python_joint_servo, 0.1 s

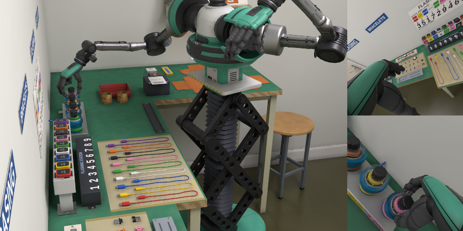R joints 8 52 -1 94 50 -61 3, 502 -439 902, -1 0 -100, 100 2 -1, 51, tips 14 14 124, 24 80 125, 6 80 125, -9 40 61, -21 40 55. L joints 97 123 -49 119 111 -92 3, 235 476 1279, 0 0 -100, -100 0 0, 96, tips 15 12 123, 21 -106 124, 4 -106 125, -13 -107 122, -28 -104 102. Torso joints 328. Base. Camera 1032 1516 1634, -44 -81 -39, -88 48 0
right.servo_j([0.148, 0.900, -0.010, 1.633, 0.876, -1.065, 0.044])
right.gripper.move(0.051)
right.move_thumb(0.014, 0.014, 0.124)
right.move_index(0.024, 0.080, 0.125)
right.move_middle(0.006, 0.080, 0.125)
right.move_ring(-0.009, 0.040, 0.061)
right.move_little(-0.021, 0.040, 0.055)
left.servo_j([1.686, 2.152, -0.860, 2.079, 1.939, -1.601, 0.045])
left.gripper.move(0.096)
left.move_thumb(0.015, 0.012, 0.123)
left.move_index(0.021, -0.106, 0.124)
left.move_middle(0.004, -0.106, 0.125)
left.move_ring(-0.013, -0.107, 0.122)
left.move_little(-0.028, -0.104, 0.102)
torso.move(0.328)
base.move(0.000, 0.000, 0.000)

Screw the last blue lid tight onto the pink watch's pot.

right.servo_j([0.186, 0.782, -0.038, 1.717, 0.433, -1.264, 0.627])
right.gripper.move(0.036)
right.move_thumb(0.018, 0.044, 0.117)
right.move_index(0.022, 0.064, 0.123)
right.move_middle(0.006, 0.068, 0.122)
right.move_ring(-0.010, 0.040, 0.059)
right.move_little(-0.021, 0.040, 0.053)
left.servo_j([1.684, 2.148, -0.857, 2.077, 1.938, -1.602, 0.047])
